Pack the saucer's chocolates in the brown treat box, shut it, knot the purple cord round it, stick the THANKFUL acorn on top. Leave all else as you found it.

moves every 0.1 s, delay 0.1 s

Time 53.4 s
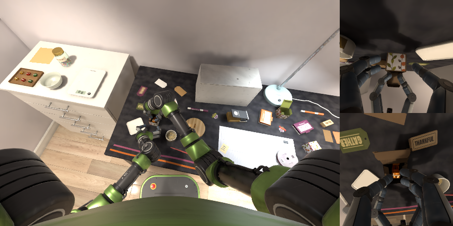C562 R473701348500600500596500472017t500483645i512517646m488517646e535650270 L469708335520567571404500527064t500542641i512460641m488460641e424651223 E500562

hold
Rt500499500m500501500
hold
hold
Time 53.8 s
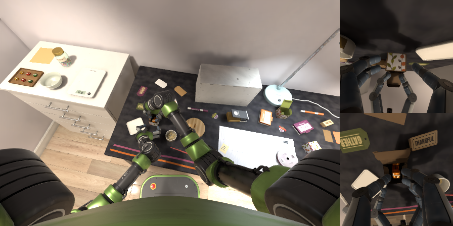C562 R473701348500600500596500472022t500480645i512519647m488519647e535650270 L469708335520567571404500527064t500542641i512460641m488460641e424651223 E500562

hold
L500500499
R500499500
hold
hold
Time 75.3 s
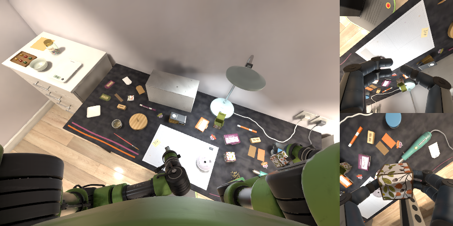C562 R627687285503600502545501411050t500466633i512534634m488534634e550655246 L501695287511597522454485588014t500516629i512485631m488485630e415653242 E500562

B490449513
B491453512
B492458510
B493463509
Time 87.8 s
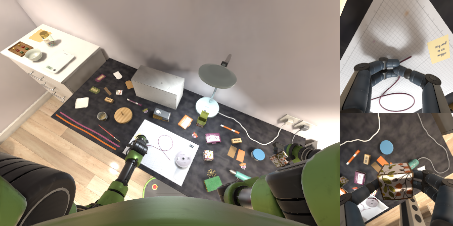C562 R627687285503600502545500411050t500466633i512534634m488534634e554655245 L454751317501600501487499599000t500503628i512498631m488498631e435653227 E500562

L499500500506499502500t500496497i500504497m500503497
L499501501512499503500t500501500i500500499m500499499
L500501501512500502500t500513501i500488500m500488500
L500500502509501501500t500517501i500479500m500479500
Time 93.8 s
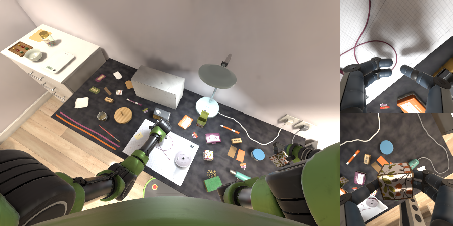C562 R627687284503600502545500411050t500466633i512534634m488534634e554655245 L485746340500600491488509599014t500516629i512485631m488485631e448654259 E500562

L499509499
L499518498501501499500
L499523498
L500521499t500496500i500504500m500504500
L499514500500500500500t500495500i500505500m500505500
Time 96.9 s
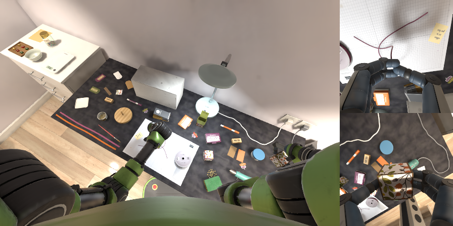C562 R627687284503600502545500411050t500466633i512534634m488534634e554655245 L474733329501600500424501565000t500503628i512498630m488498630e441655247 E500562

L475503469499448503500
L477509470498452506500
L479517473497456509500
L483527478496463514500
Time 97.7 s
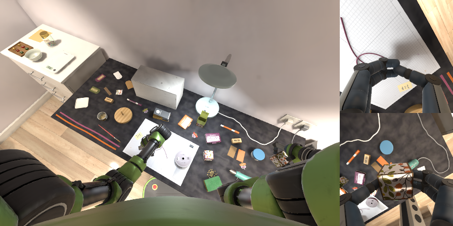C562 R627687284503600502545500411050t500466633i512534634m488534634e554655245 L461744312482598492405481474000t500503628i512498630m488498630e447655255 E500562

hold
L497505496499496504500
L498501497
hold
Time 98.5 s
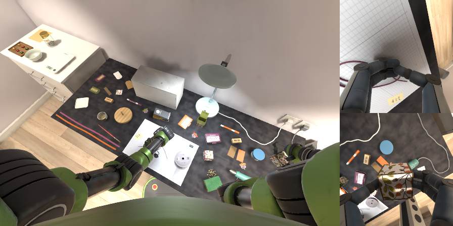C562 R627687284503600502545500411050t500466633i512534634m488534634e554655245 L458752309469594486414466461000t500503628i512498630m488498630e454652267 E500562

L496500497501500499500t500509501i500492500m500492500
L495499497t500520502i500484500m500484500
L495500497501500498500t500524501i500473500m500470499
L495500498501500498500t500521501m500470500
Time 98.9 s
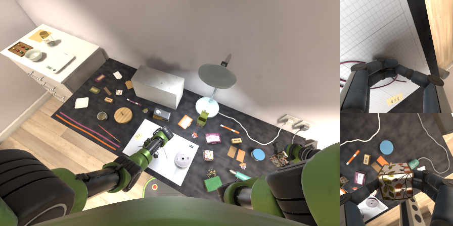C562 R627687284503600502545500411050t500466633i512534634m488534634e553655245 L457752309470594486414467461001t500510629i512492630m488493630e453652265 E500562

L495500497501500498500t500514499i500484500m500473498
L496500498501500498500t500507500i500493500m500481498
L496500498501500498500m500487499
L496501498501500498500t500501500m500492501
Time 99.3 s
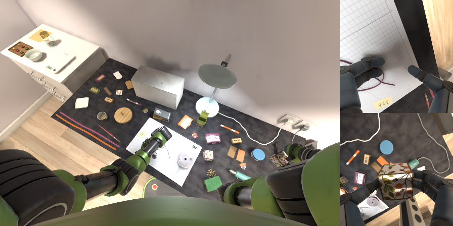C562 R627687284503600502545500411050t500466633i512534634m488534634e554655245 L456751309472595487413469461048t500532629i512469630m488464628e451653263 E500562

L495501498501500498500m500496502
L495501497501500498500m500498503
L495501497m500500503
L495501497501500498500m500503503
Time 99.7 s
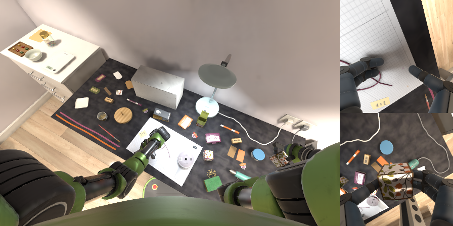C562 R627687284503600502545500411050t500466633i512534634m488534634e553655245 L455751308475596489413472460051t500533629i512469630m488459628e449654260 E500562

L494501497m500505503
L494501496501500498500t500504505i500496505m500501508
L494501496t500512516i500487516m500491519
L494501496500500498500m500490520
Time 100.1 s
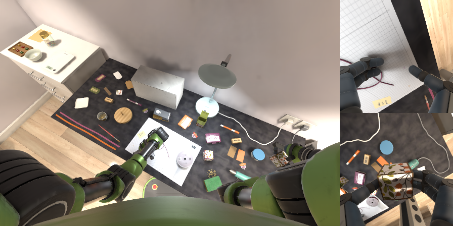C562 R627687284503600502545500411050t500466633i512534634m488534634e553655245 L454751308477597490412475460051t500533630i512468631m488462631e447654258 E500562

L492503495500500498500i500490512m500492517
L489507494500500499500t500502503i500488506m500493510
L488509493499499500500i500489503
L487509493498499500500i500491502m500493504
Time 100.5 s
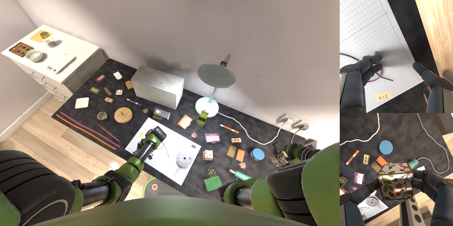C562 R627687285503600502545501411050t500466633i512534634m488534634e553655246 L453748309482598494410481460067t500545645i512460647m488461648e443655254 E500562

L488508493498499500500i500493500m500494502
L488507493498500500500
L489505493498500501500i500501499
L490503494498500501500t500499500i500496499m500490499
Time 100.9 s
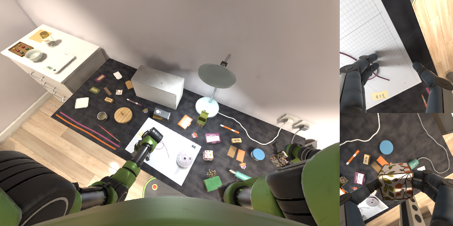C562 R627687285503600502545501411050t500466633i512534634m488534634e553655246 L451747307487599495410486459076t500545645i512451648m488452649e441655248 E500562

L491502494499499500500t500493499i500500499m500498498
L492500495t500490499i500503499m500504498
L495492497500499500500t500499496i500501499m500497498
L499483500501498500500t500494485i500509494m500505499
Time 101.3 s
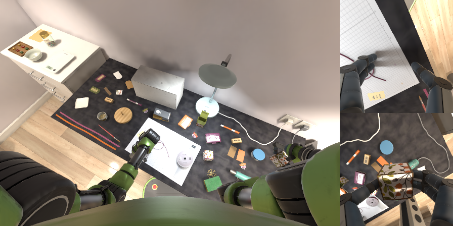C562 R627687284503600502545500411050t500466633i512534634m488534634e554655245 L449747305488599495410487459074t500539645i512452647m488445648e440655244 E500562

L504481503502496499500t500494486i500512489m500510498
L507485504503494499500t500491489i500514485
L509491506503493498500t500490496i500511489m500512492
L509494507504493498500t500491499i500510494m500514485
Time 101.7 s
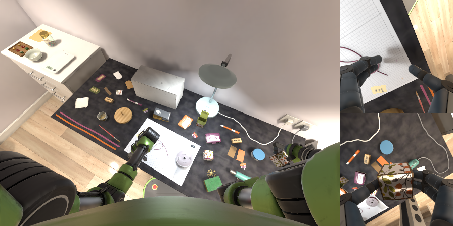C562 R627687285503600502545500411050t500466633i512534634m488534634e554655245 L449742306489599497411489455055t500532631i512465637m488455646e439655243 E500562

L509495507504492497500t500487499i500510498m500512486
L510496507504492497500t500495500i500513500m500510492
L510496507504492497500t500495500i500511500m500510498
L510497507504492496500t500497500i500505500m500513500
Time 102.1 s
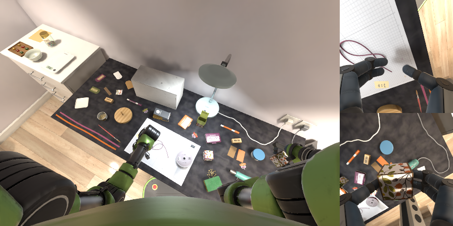C562 R627687284503600502545500411050t500466633i512534634m488534634e554655245 L453740308492600500415493447029t500520629i512477631m488470631e440655244 E500562

L510496507504492496500i500504500m500512500
L510496507505491496500t500496498i500504498m500501498
L510496507505491496500t500499500i500502499m500503499
L510497507504492496500t500498499i500502499m500503499
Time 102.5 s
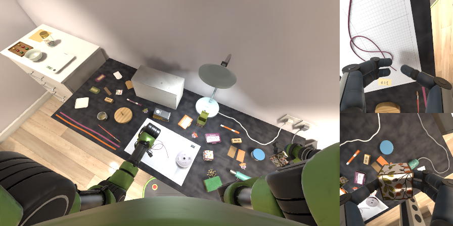C562 R627687284503600502545500411050t500466633i512534634m488534634e554655245 L456739311496600504421499439016t500516629i512484631m488482631e440655245 E500562

L510497507504492496500t500495498i500503499m500506499
L510496507503492496500t500500501i500500501m500499500
L510496507502492496500t500502501i500499501m500501501
L510496507502492496500
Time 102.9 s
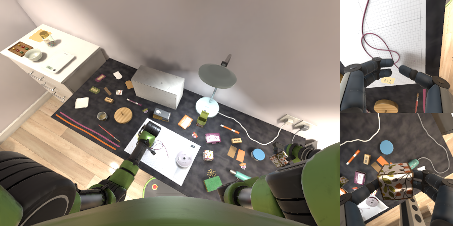C562 R627687284503600502545500411050t500466633i512534634m488534634e554655245 L460738314499600509427506432010t500513628i512487630m488485630e440655245 E500562

L510497507502492496500
L510497507502492496500
L510496507502492496500
L510496507502492496500
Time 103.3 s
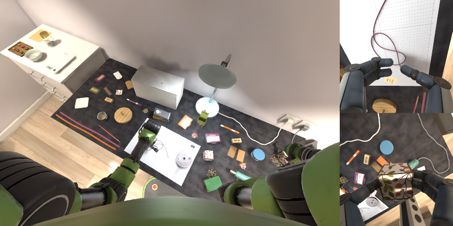C562 R627687284503600502545500411050t500466633i512534634m488534634e554655245 L464737316503599511434510426014t500516629i512486631m488485631e441655247 E500562

L510496507501491496500
L509497506501492496500
L506498504501494497500
hold
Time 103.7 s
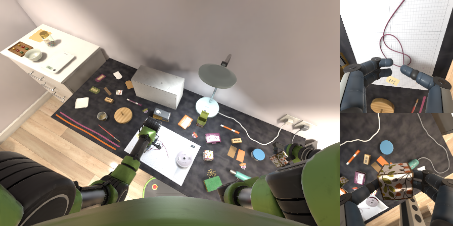C562 R627687284503600502545500411050t500466633i512534634m488534634e554655245 L467736319506599513442514420014t500516629i512486631m488485631e442655249 E500562

hold
hold
hold
L485505497496498500500
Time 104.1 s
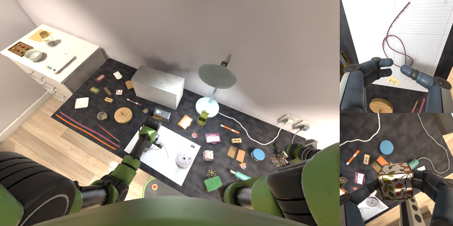C562 R627687284503600502545500411050t500466633i512534634m488534634e554655245 L468736320507599514444515418014t500516629i512486631m488485631e442655249 E500562

L473512496493497501500
L472523496
L482530497496498501500
L492525498
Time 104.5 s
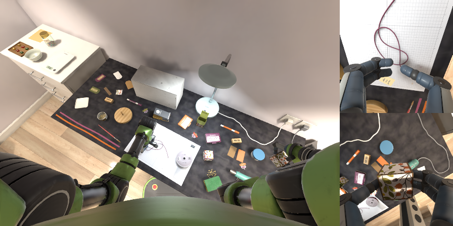C562 R627687284503600502545500411050t500466633i512534634m488534634e554655245 L461741319506599508446510416014t500516629i512486631m488485631e442655251 E500562

hold
hold
hold
hold
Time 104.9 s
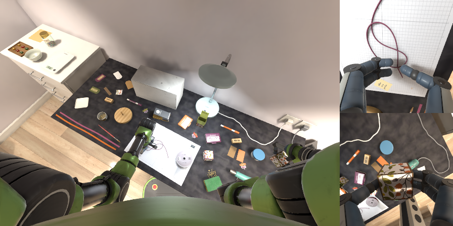C562 R627687284503600502545500411050t500466633i512534634m488534634e554655245 L460746319506600507447509416014t500516629i512486631m488485631e443655253 E500562

hold
L500510498500495501500
L500519498500491501500
L500524498500491501500
L499522498t500496500i500504500m500504500
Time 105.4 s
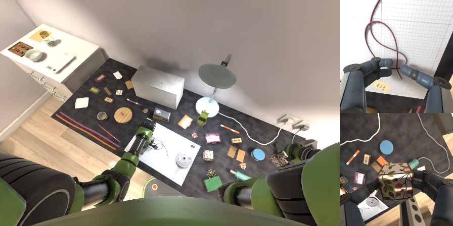C562 R627687284503600502545500411050t500466633i512534634m488534634e554655245 L460748318504600507450508414014t500516629i512486631m488485631e443655255 E500562

L499514498t500495500i500505500m500505500
L498507497i500505500m500505500
L498503496501500500500t500496501i500505500m500505500
L497502496t500497501i500505500m500505500
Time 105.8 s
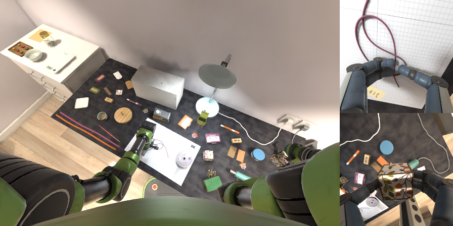C562 R627687284503600502545500411050t500466633i512534634m488534634e554655245 L460754318504600507454508411005t500511628i512490631m488489631e444654257 E500562

L497502496t500497502i500505500m500505500
L498501496t500497502i500505500m500505500
L498501496t500497502i500505500m500505500
L498501496t500497502i500505500m500506500
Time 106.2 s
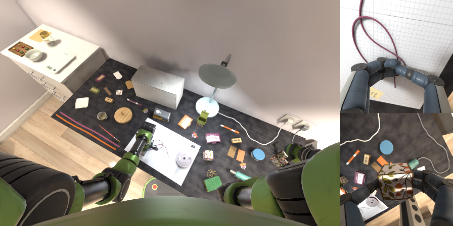C562 R627687285503600502545500411050t500466633i512534634m488534634e554655245 L460754317504600508454509411000t500506628i512495631m488494631e444655256 E500562

L497502495t500496501
L497502495t500498499i500503498m500503498
Lt500494496i500507496m500507496
Lt500491494i500510494m500509494
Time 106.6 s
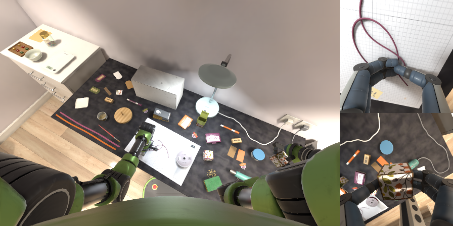C562 R627687285503600502545500411050t500466633i512534634m488534634e553655245 L459753316504600508454509411000t500504630i512496632m488496632e443655255 E500562

Lt500491494
Lm500509495
Lm500508495
hold
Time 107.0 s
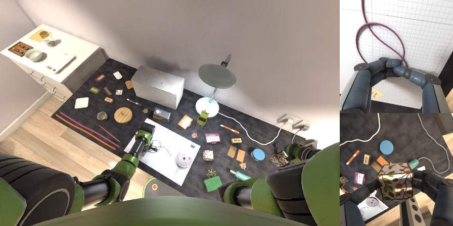C562 R627687284503600502545500411050t500466633i512534634m488534634e554655245 L459754316504600508454509411000t500503628i512498631m488498631e443655255 E500562

hold
R478507506498496502500 L499493497
R456514513497493505500 L499484496500502498500
R439520519495490506500 L503474497498506491500
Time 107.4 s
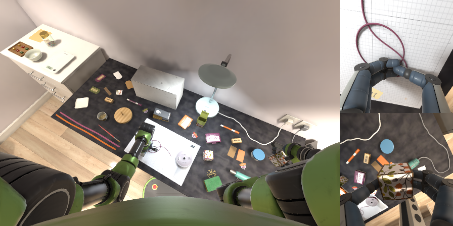C562 R624688285502600501547500412050t500466633i512534634m488534634e553655245 L459753315504600508454509411000t500503628i512498631m488498631e443655254 E500562

R434521520494489507500 L506469498496511484500
R433522520493489506500 L510467499494515478500
R433523521492489506500 L511467499494517475500
R433523521492489506500 L510469499496517474500
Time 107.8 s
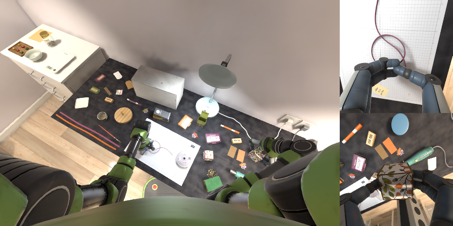C562 R603695293495600493557497418050t500466633i512534634m488534634e544655240 L462743315522598502446514417000t500503628i512498631m488498631e442655250 E500562

R434523521491489505500 L506474499499515475500
R433523521490489503500 L494487498505511481500
R433523521491489501500 L481501497510507487500
R432523521496489499500 L471512496514503492500
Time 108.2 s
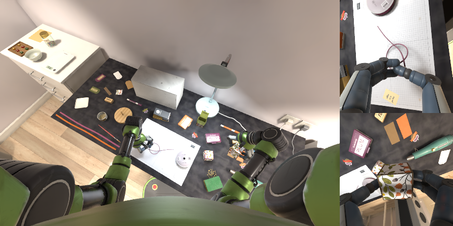C562 R581703300493598481568491427050t500466633i512534634m488534634e540654233 L463736314546589496439529427000t500503628i512498631m488498631e441655248 E500562

R432522520502489497500 L467517498515501494500
R432522519507489496500 L465519497516500495500
R432523519511489497500 L467519497516500496500
R433523519512489498500 L476513497512500497500
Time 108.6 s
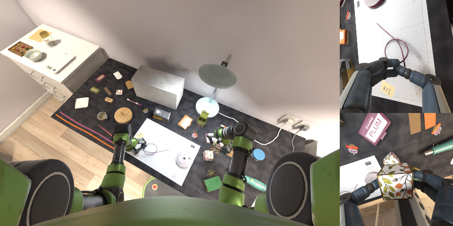C562 R559711307499598481576488436050t500466633i512534634m488534634e544653226 L453741314554584510440546434000t500503628i512498631m488498631e441655241 E500562

R433523519513489500500
R434523520513489502500
R437521519512489503500
R455515514509492503500 L500500500
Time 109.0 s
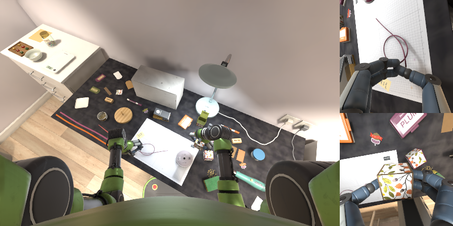C562 R537719314502600494584495446050t500466633i512534634m488534634e550653222 L448743314555582516441552438000t500503628i512498631m488498631e442655238 E500562

R475508507 L500500500500500501500
hold
hold
hold
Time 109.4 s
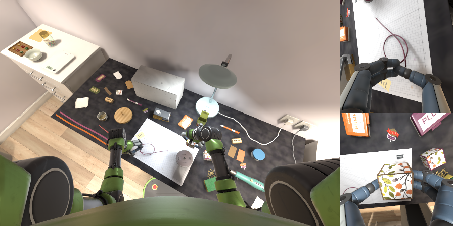C562 R528722317501600500587499450050t500466633i512534634m488534634e553653224 L448744314555582516441552438000t500503628i512498631m488498631e442655238 E500562

R500499500
hold
hold
R500499500
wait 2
L503490500496501501500
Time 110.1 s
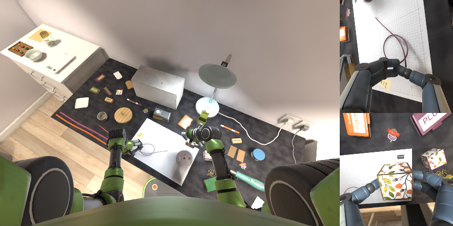C562 R528722317500600500587500450050t500466633i512534634m488534634e553653224 L448744314555582516441552438000t500503628i512498631m488498631e442655238 E500562

L506480502492502503500
L508474504490502506500
L508474504491502509500
L506479504496500515500
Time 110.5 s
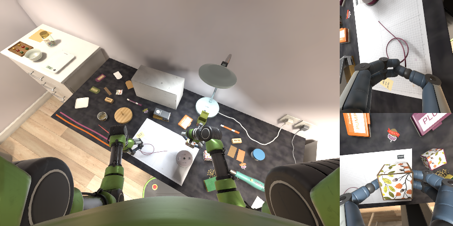C562 R528722317500600500587500450050t500466633i512534634m488534634e553653224 L450739315552585510439546436000t500503628i512498631m488498631e441655240 E500562

L504484504502499522500
L502489503507497527500
L501492503510497530500
L500493504512496532500
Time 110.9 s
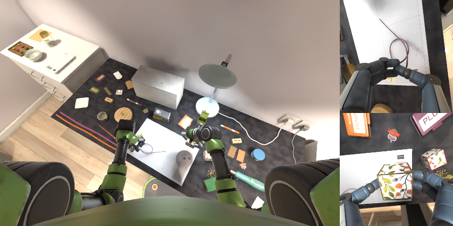C562 R528722317500600500587500450050t500466633i512534634m488534634e553653223 L451733316532594510431531435000t500503628i512498631m488498631e440655238 E500562

L500494506514496533500
L500495506514496533500
L500496505514497531500
L500497504510498522500
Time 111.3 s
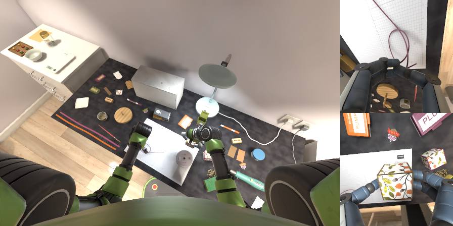C562 R528722317500600500587500450050t500466633i512534634m488534634e553653224 L450732319495597524426513434000t500503628i512498631m488498631e438655237 E500562

hold
hold
L500499499
hold
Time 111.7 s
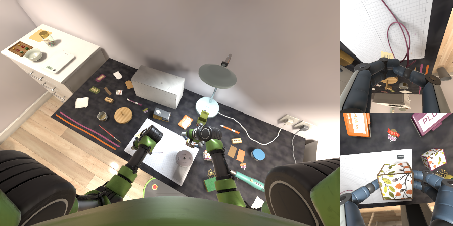C562 R528722317500600500587500450050t500466633i512534634m488534634e553653224 L449731320476592532425504434000t500503628i512498631m488498631e438655240 E500562

L500499499500500500500
L500499499501501494500
L501497500504503483500
L501496500506505472500
R500499499 L501494501508507466500
